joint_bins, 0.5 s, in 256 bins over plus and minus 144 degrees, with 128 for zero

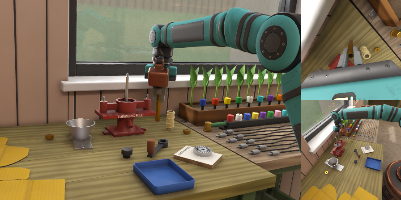R joints -7 26 71 0 83 -145, 913 106 101, 0 0 -100, -46 -89 0, 16. Camera -184 552 372, 91 -34 -23, -34 -94 7

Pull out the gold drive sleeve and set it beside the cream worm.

128 128 128 128 128 128 1
